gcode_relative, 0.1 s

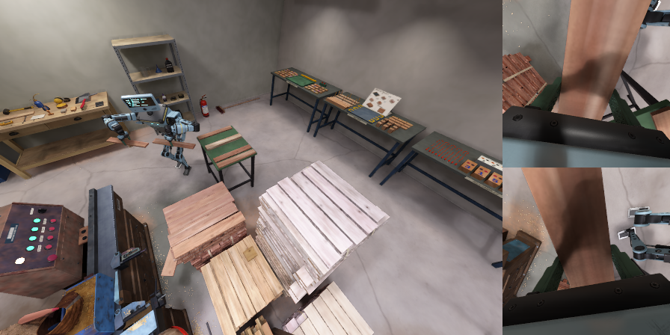R 464 -204 177, 0 -1 -100, -100 0 0, 76. L 374 354 179, 0 -1 -100, -100 0 0, 76. Base. Camera 1720 1557 1490, -66 -12 -74, -20 98 1

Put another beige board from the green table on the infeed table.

T1 G91 G1 X0.0 Y0.0 Z0.0 A0.0 B0.0 C0.0 S65.7
T2 G91 G1 X0.0 Y0.0 Z0.0 A0.0 B0.0 C0.0 S65.7
M100 (base) 18.0 -2.6 1.0
